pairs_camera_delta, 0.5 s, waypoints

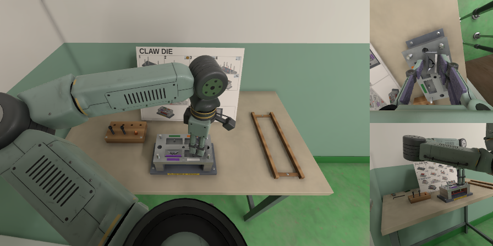R 45 68 518, 0 66 75, -32 71 -62, 38. Base. Head 0 49. Camera 545, 0 -66 -76

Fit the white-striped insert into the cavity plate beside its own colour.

position x=+0 y=+0 z=+0 grip=-19 | base forward=+0 left=+0 turn_left=+0.0
